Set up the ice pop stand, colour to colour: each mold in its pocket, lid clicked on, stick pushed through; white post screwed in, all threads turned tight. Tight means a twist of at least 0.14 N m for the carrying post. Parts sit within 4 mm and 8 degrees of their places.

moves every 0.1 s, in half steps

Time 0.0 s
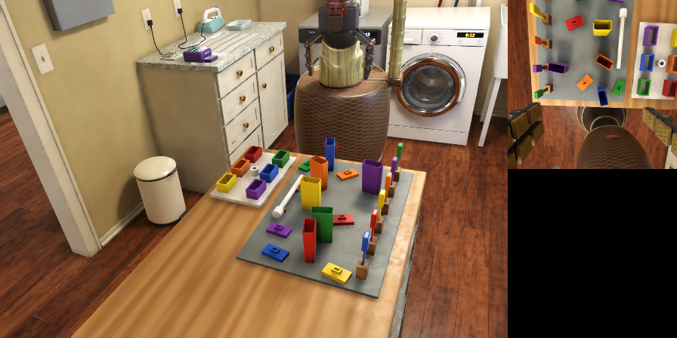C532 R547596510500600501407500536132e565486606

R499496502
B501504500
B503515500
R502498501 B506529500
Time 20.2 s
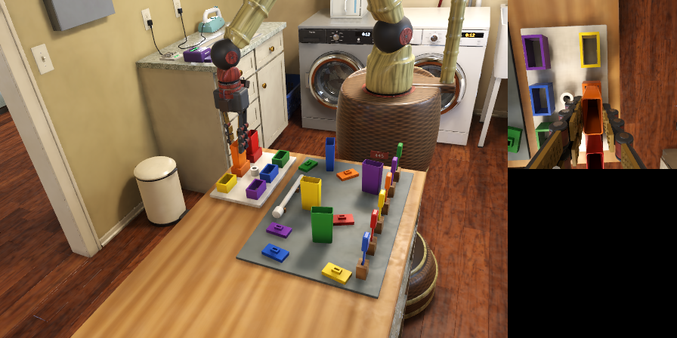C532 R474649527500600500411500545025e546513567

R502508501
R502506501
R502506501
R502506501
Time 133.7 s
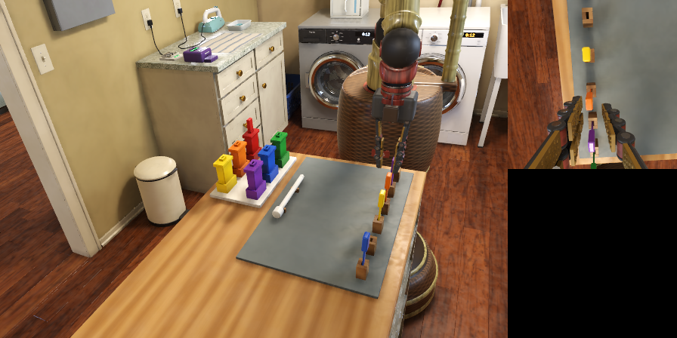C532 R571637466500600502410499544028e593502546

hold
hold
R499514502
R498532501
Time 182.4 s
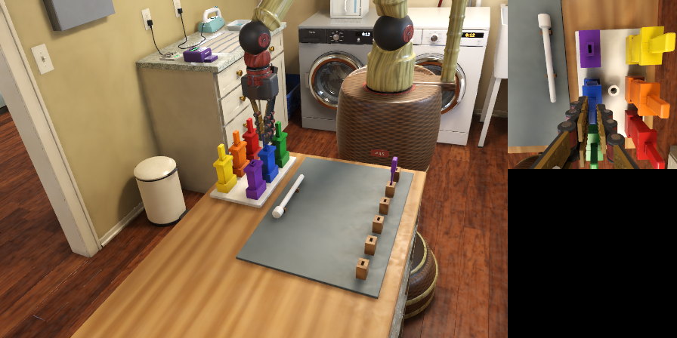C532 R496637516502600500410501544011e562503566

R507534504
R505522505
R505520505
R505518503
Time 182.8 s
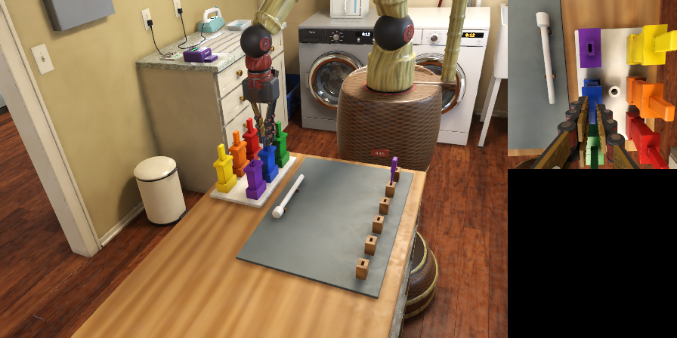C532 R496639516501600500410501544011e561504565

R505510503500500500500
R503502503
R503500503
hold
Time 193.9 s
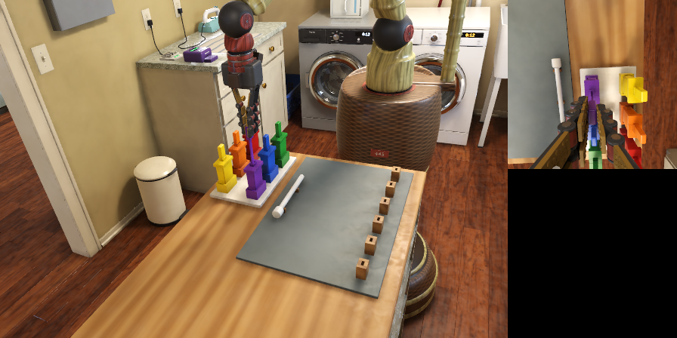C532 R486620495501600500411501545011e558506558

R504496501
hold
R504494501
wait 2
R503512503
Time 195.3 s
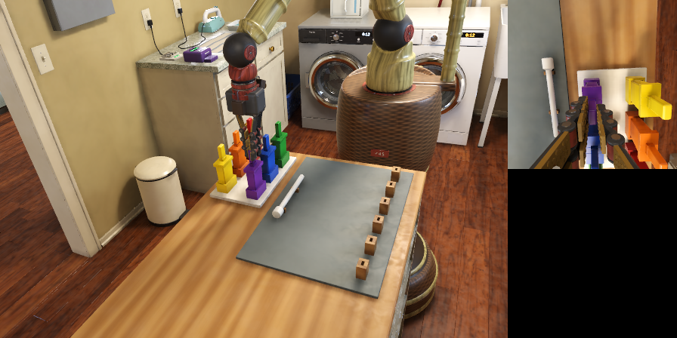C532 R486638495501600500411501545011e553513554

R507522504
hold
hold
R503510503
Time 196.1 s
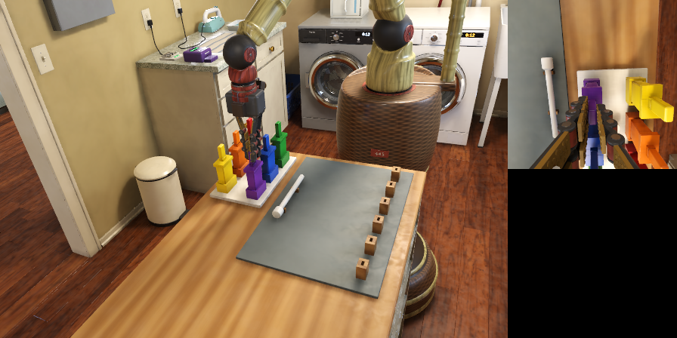C532 R486639495501600500410501544011e553513554

hold
R502496501
hold
hold
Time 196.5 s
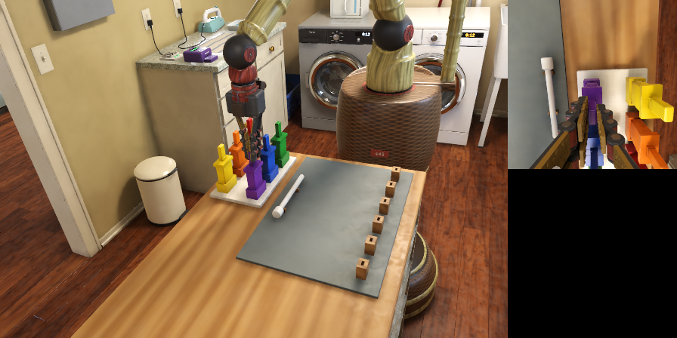C532 R486639495501600500410501544011e553513554

hold
R505496503500500500531
hold
R502496501
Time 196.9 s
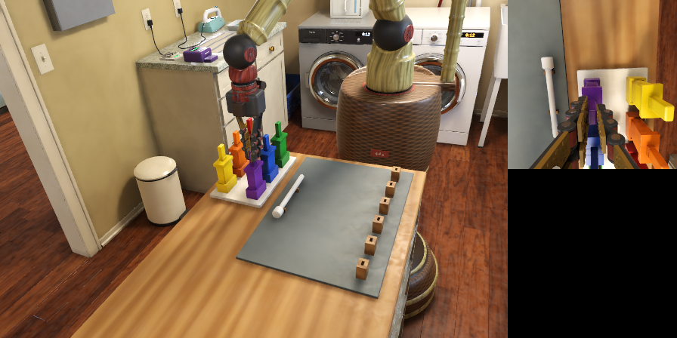C532 R486639496501600500410501544012e553512554

hold
hold
hold
hold
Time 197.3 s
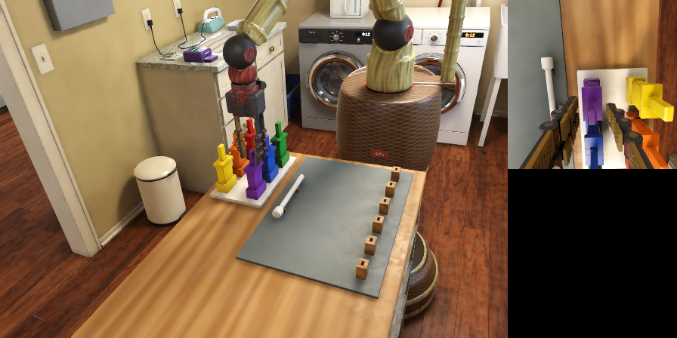C532 R486639496501600500410501544042e553512554

hold
R502494501
R504466501
R504434501500502500500
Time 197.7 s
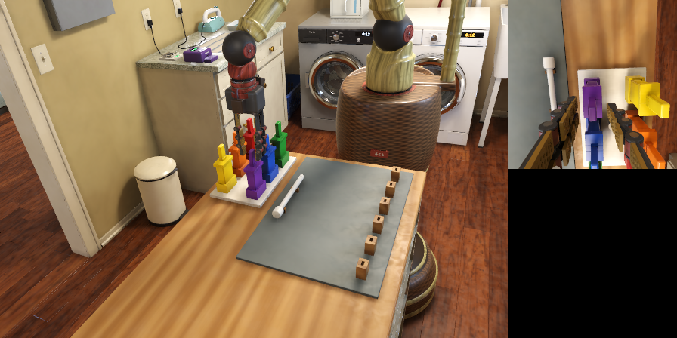C532 R486634495501600500410501545042e554511554

R512432489497524503500
R518458475495550503500
R520480464495568503500
R517494462493576506500
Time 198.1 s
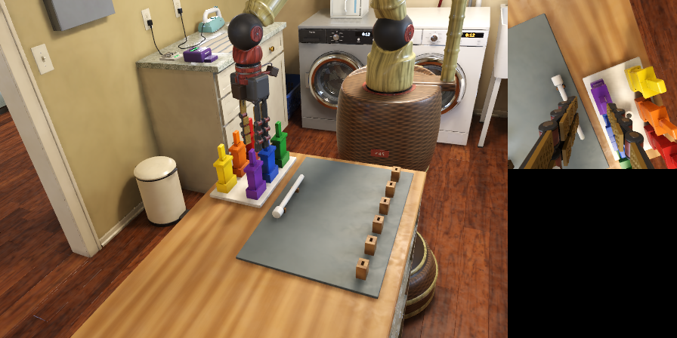C532 R489627489497600497435500576042e559508555

R518500466494578508500
R519500470496578507500
R518498473496578509500
R516502475498578509500
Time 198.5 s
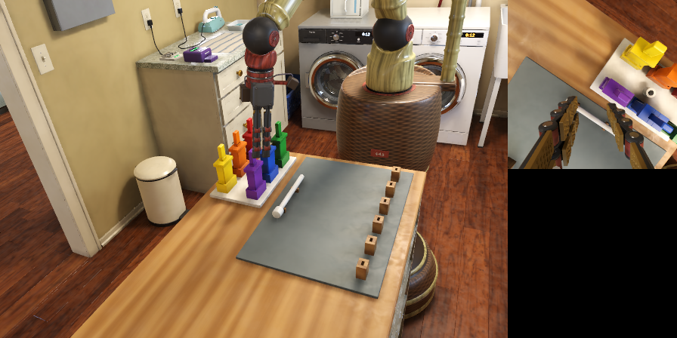C532 R492628483489599499489500599042e562507552

R514504476498578509500
R514506474500576508500
R515508478502578508500
R515510479502578508500
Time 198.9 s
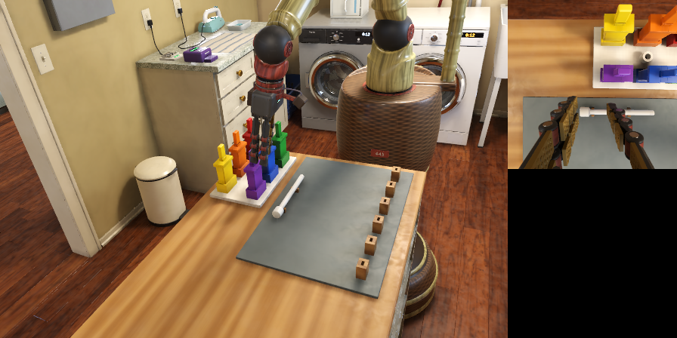C532 R495630477485598509546499589042e563511546

R513512480504578507500
R512516482506578507500
R512520482506578507500
R512522484505578505500
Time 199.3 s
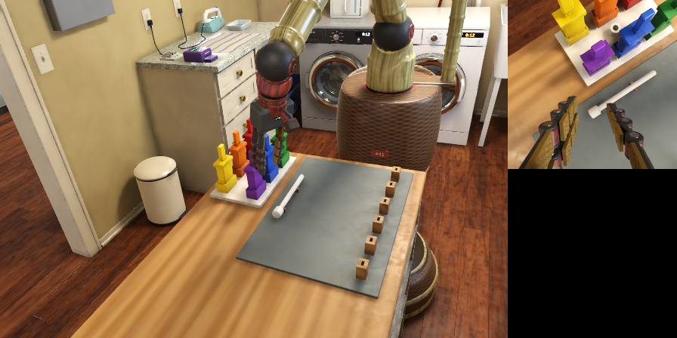C532 R497634473488597520584499555042e561519536

R512524489507578502500
R510526491509578502500
R510530489509576502500
R510534491508576500500
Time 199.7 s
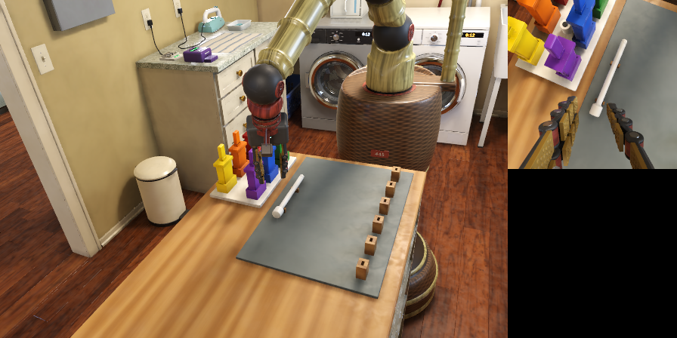C532 R499640470501595531600499499042e555530528

R508544492506570498500
R507558494504560499500
R505566497502538499500
R505566497
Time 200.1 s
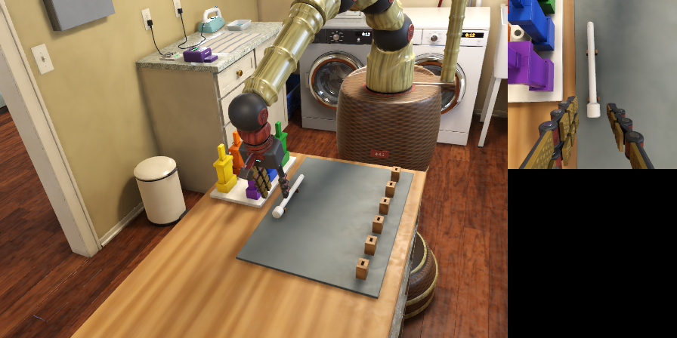C532 R500653468516594531590499456042e548543523

R506542498
R504514501
hold
hold
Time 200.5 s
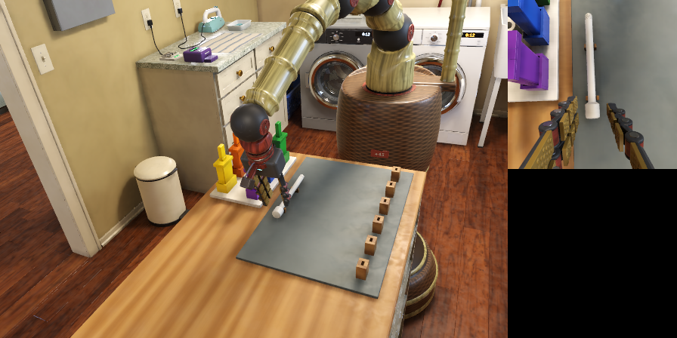C532 R500659468516594531590499456042e547546522

R502512501500500500500
R502528501
R502534501
R500528500
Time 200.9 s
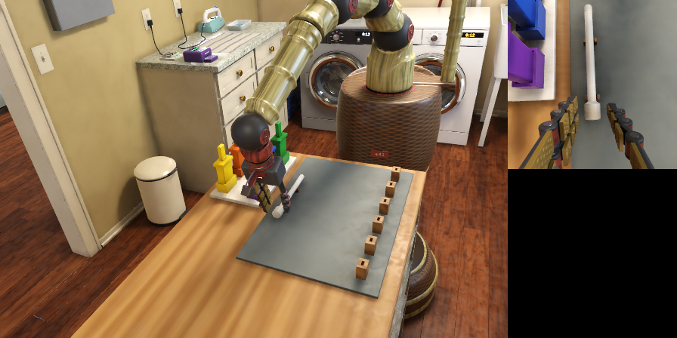C532 R500665468516594531590499456042e546549521

R502522501
R503514503
hold
hold
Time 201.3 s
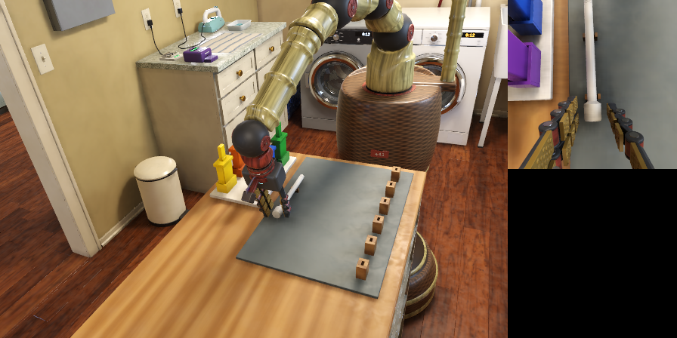C532 R500668468516594531590499456042e546551520

R502496501
hold
R502498501500500500470
hold
hold
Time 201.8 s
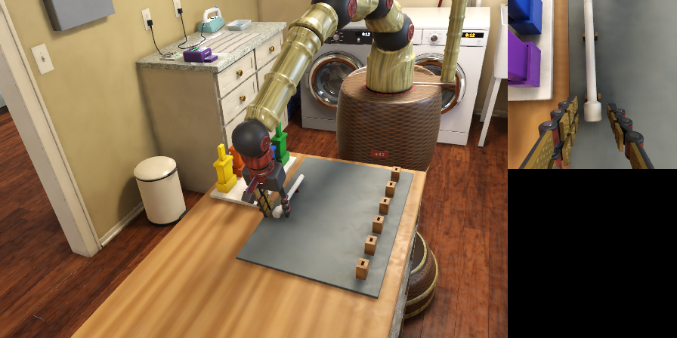C532 R500668468516594531590499456041e546552520

hold
hold
hold
hold
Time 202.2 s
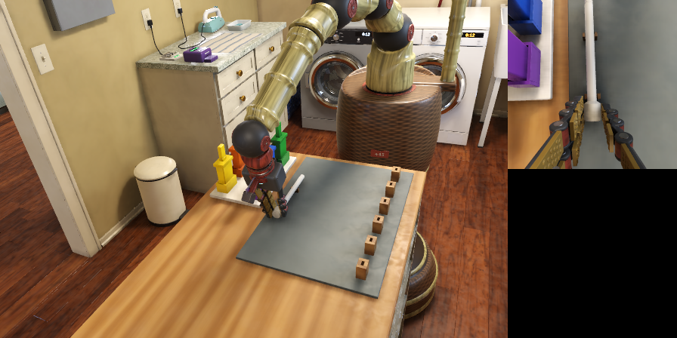C532 R500668468516594531590499456025e546552520

hold
R502488501
R502458501
R503420503
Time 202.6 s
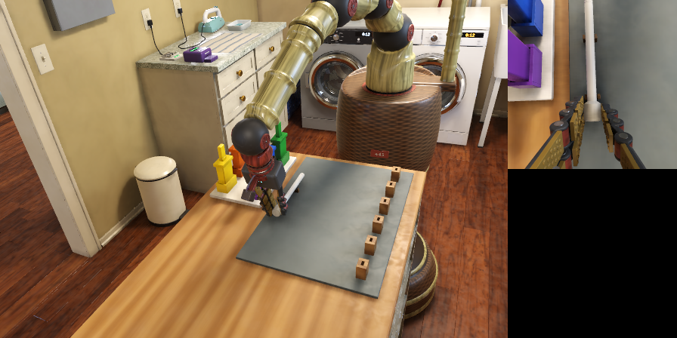C532 R500667468516594531590499456024e546549521

R503388503
R504372507
R501366510498498501500
R499368513492496502500
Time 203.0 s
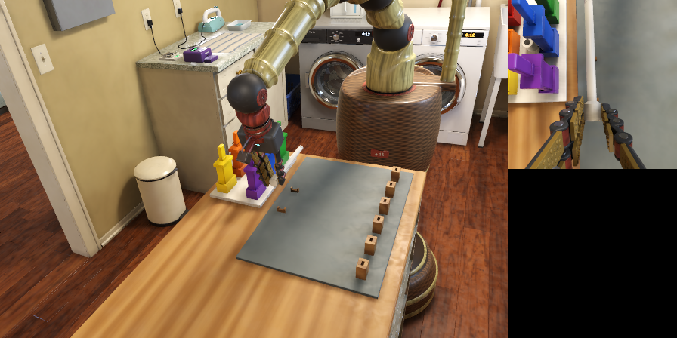C532 R500639469515594530590499456024e550535527

R496372517478488510500
R493374522463480516500
R494374533451474517500
R492380539444472517500
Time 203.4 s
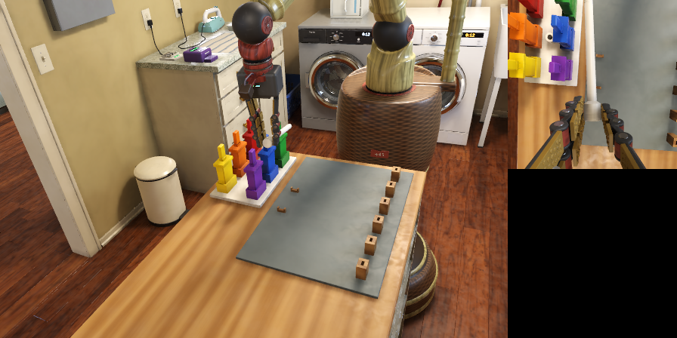C532 R498613473503600505595499470024e562509547

R487390553439472514500
R482402565437470510500
R478424574440470507500
R477450580445472504500
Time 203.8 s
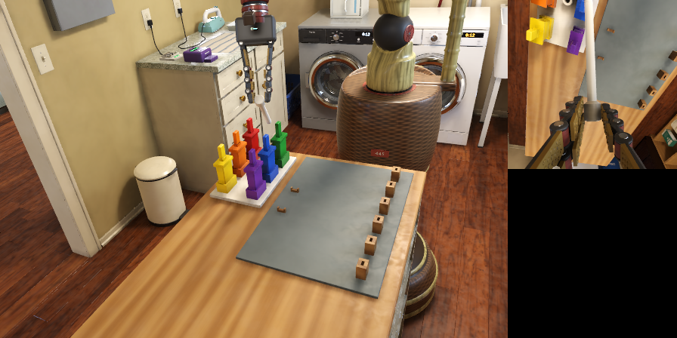C532 R494592487498591459600499492024e575494576

R477470585448474499500
R474486591446472498500
R474500600443470496500
R473528602442472492500
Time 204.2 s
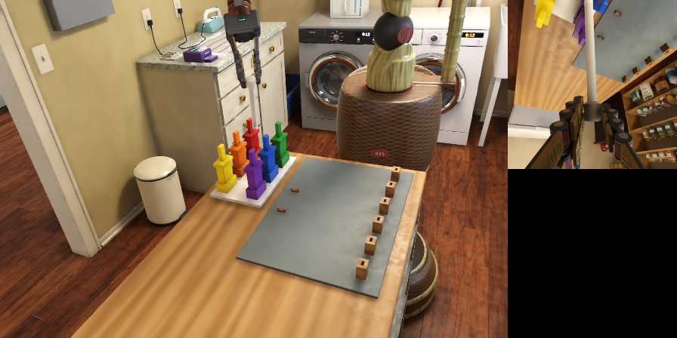C532 R488589507510566426599499512024e571496588

R476556597444472490500
R482588575454476489500
R488606549468482490500
R500600523482490494500
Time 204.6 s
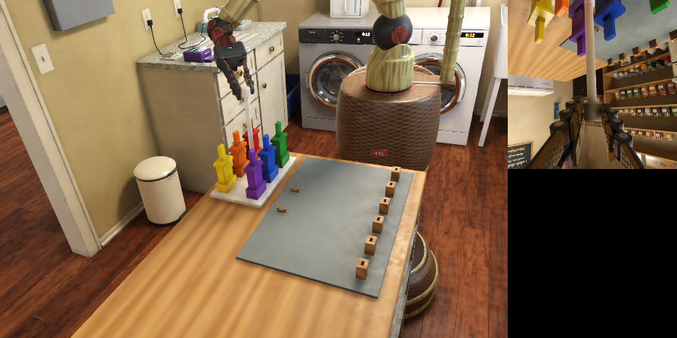C532 R483606524527536411596499529024e545513594

R506580509
R509544504
R507514502
hold
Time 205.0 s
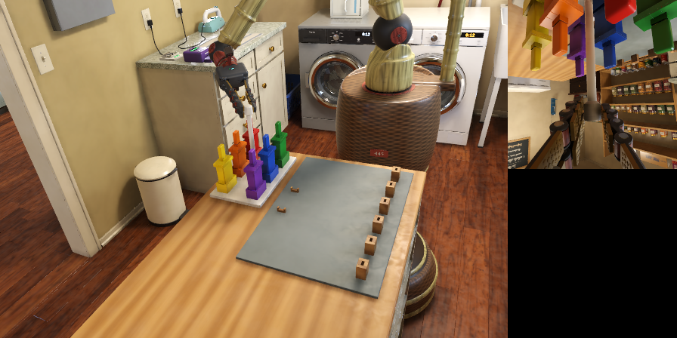C532 R484617525528534410595500530024e539519594

hold
Re459476494
hold
R502498501
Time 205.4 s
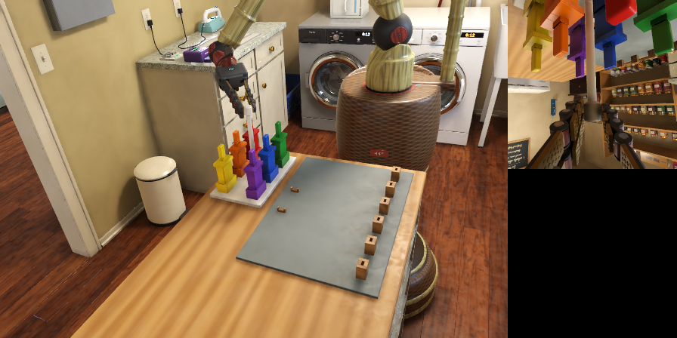C532 R483618525528534410595499530024e539520594

R502502501
R502506499
R502506499
R502506501
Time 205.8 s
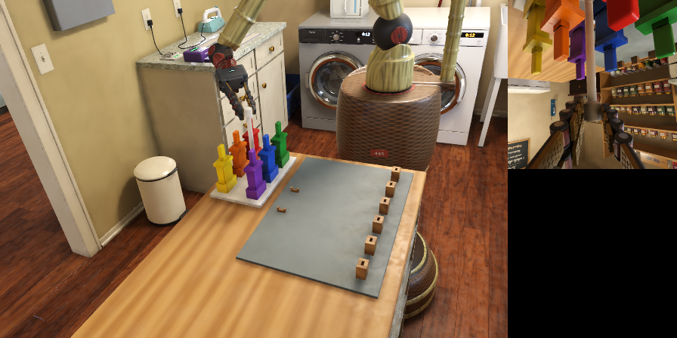C532 R483619524528534410595499530024e538521594

R502506501
R502508501
R502508501
R504508501
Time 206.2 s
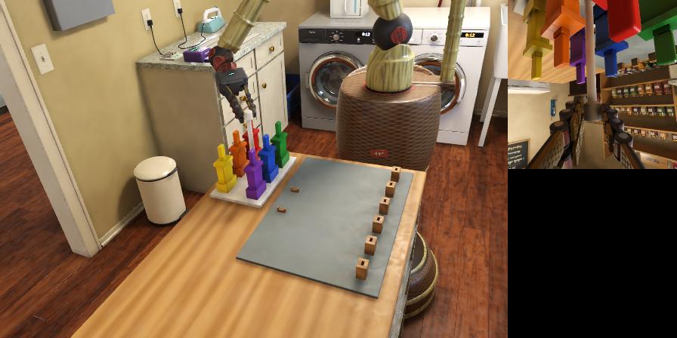C532 R483622524528534410595499530024e536522594

R502506501
R502506501
R502506501
R502506501
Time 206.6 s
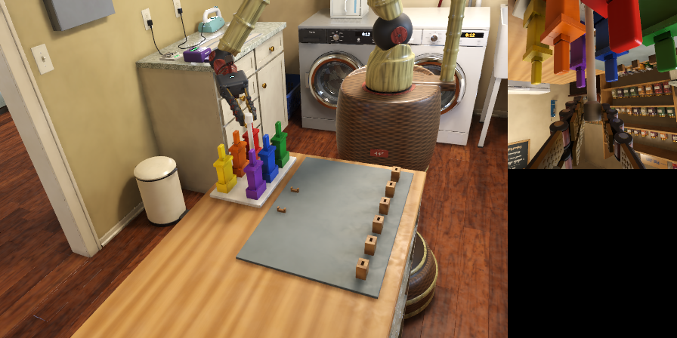C532 R483624524528534410595499530024e535523593

R502502501
R502500501
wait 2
R502496501
hold
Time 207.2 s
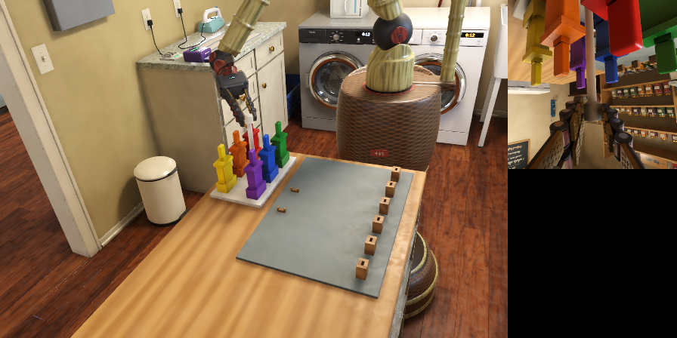C532 R483624524528534410595499530024e535524593

hold
hold
R502496501500500500520
hold
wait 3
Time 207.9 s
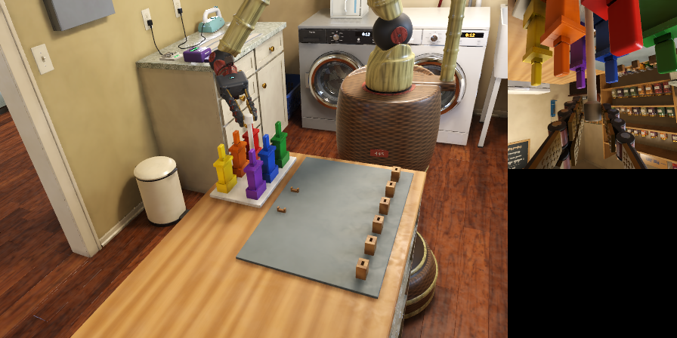C532 R483624524528534410595499530031e535524593

hold
hold
hold
R502496501502500501500
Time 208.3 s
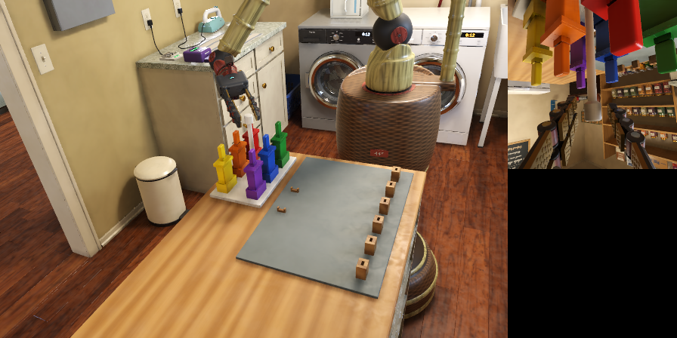C532 R483624524528534410595499530044e535524593

R502496501516500506500
R504494499532498510500
R507490496543494516500
R507490496550490518500
